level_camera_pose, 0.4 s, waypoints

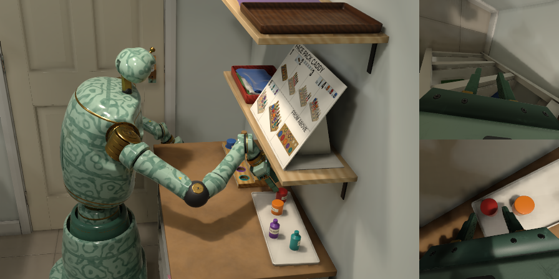R 298 1039 1555, 61 79 -8, -15 2 -99, 57. L -82 1273 2098, 56 83 9, 81 -57 13, 35. Base. Camera 1896, 2 48 88, 100 -4 0
R574760639561579492485502401057 L479818774556583509581443513035 B500500500

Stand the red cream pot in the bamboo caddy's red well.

R581768638
